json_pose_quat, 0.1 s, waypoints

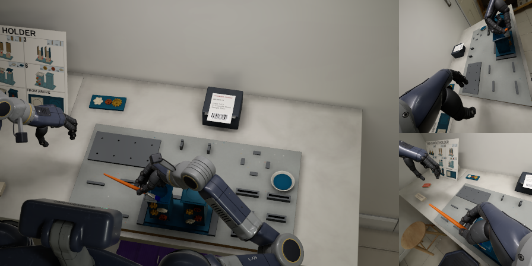R 382 -22 189, -38 59 -71, 92 30 -24, 3, tips 17 37 124, 24 56 127, 6 54 124, -10 42 57, -20 38 53. L 483 241 222, 1 0 -100, -58 82 0, 60, tips 14 -9 124, 24 -84 125, 6 -84 125, -10 -40 66, -21 -39 60. Base. Camera -415 -357 1621, 57 12 -81, 18 -98 -2
{"right": {"position": [0.382, -0.022, 0.189], "rotation": [0.361, -0.577, -0.722, -0.122], "gripper": 0.003, "thumb": [0.017, 0.037, 0.124], "index": [0.024, 0.056, 0.127], "middle": [0.006, 0.054, 0.124], "ring": [-0.010, 0.042, 0.057], "little": [-0.020, 0.038, 0.053]}, "left": {"position": [0.483, 0.241, 0.222], "rotation": [0.004, -0.302, 0.953, -0.001], "gripper": 0.060, "thumb": [0.014, -0.009, 0.124], "index": [0.024, -0.084, 0.125], "middle": [0.006, -0.084, 0.125], "ring": [-0.010, -0.040, 0.066], "little": [-0.021, -0.039, 0.060]}, "base": [0.000, 0.000, 0.000]}

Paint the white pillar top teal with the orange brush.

{"right": {"position": [0.382, 0.004, 0.189], "rotation": [0.361, -0.575, -0.724, -0.124], "gripper": 0.000, "thumb": [0.021, 0.078, 0.100], "index": [0.019, 0.034, 0.116], "middle": [0.005, 0.037, 0.114], "ring": [-0.010, 0.041, 0.057], "little": [-0.019, 0.038, 0.054]}, "left": {"position": [0.483, 0.241, 0.221], "thumb": [0.015, -0.009, 0.124], "index": [0.025, -0.083, 0.126], "ring": [-0.010, -0.041, 0.065]}}
